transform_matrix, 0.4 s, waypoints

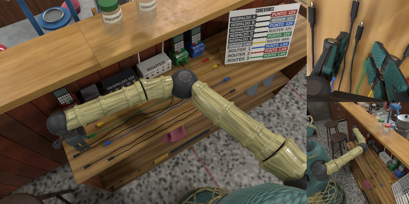R 732 312 61, -1 -1 -100, 99 -17 -1, 42. Base. Camera 293 190 958, 40 -26 -88, -59 -81 -3
matrix: 0.171 0.985 -0.007 0.732 0.985 -0.171 -0.008 0.312 -0.010 -0.006 -1.000 0.061; gripper: 0.042
base: 0.000 0.000 0.000

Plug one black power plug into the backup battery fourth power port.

matrix: 0.164 0.986 0.000 0.733 0.986 -0.164 -0.004 0.315 -0.004 0.001 -1.000 0.059
base: 0.000 0.000 0.001
